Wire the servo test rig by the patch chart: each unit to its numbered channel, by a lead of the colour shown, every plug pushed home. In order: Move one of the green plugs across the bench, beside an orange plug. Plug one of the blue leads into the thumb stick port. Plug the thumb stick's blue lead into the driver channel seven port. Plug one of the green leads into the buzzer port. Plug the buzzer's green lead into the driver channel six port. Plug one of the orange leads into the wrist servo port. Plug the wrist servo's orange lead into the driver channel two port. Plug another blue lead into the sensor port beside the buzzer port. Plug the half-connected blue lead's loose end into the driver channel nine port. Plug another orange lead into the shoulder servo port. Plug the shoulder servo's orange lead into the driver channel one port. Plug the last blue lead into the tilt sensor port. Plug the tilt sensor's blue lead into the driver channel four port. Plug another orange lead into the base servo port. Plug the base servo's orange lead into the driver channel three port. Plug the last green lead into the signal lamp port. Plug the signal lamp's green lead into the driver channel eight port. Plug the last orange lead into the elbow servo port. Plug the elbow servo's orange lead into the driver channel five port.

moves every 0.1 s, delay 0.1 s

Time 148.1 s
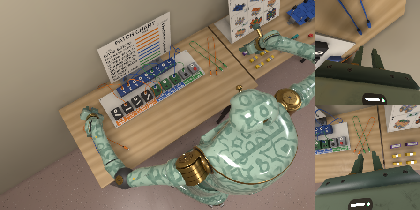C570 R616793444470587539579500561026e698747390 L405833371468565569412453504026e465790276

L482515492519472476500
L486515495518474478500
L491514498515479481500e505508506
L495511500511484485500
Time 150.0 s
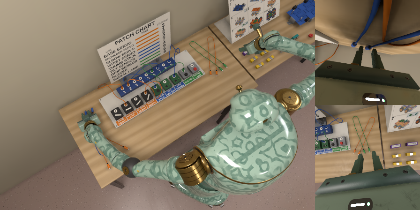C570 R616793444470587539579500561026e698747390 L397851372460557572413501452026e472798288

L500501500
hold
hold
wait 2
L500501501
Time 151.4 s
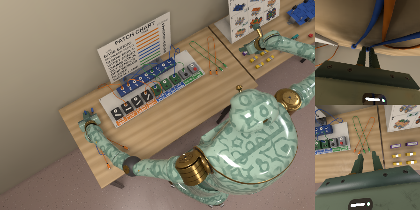C570 R616793444470587539579500561026e698747390 L397851373460557572413500452011e472798289

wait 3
L500486499501502499500
L501471499502505500500
L503456500502510502500
L508447502500515505500
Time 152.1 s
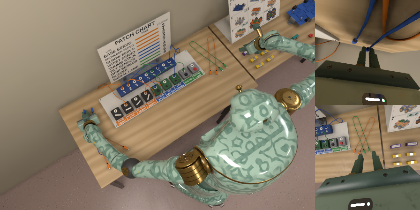C570 R616793444470587539579500561026e698747390 L397844372464556575410501456011e469796284

L514442504499518508500
L518442505498519510500
L515441508499517510500
L509439511502515510500
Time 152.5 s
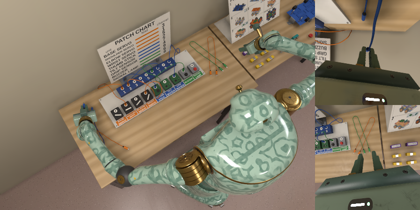C570 R616793444470587539579500561026e698747390 L403820374476554581403488479011e464788276

L506438514504513511500
L505438515505510511500
L505438516506508510500
L504439517507507510500
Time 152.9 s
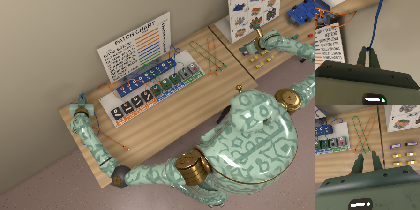C570 R616793444470587539579500561026e698747390 L405794380483546587404474495011e461781278

L504438517508506510500
L505438516508505509500
L505438511508505508500
L504437507508504508500
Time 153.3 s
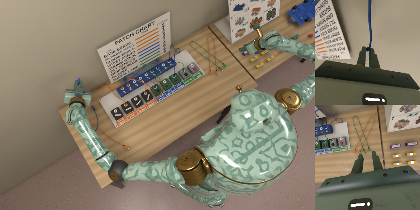C570 R616793444470587539579500561026e698747390 L407767387485534593408461499011e458775284

L505437502508504509500
L507437498508504510500
L511439492507504510500
L513441487506504510500
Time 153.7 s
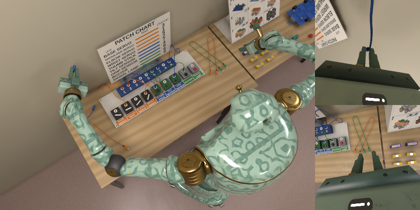C570 R616793444470587539579500561026e698747390 L410741387487521597414449500011e456767287

L513441487503504510500
L512446487501505510500
L518470478498505510500
L525497466494504510500
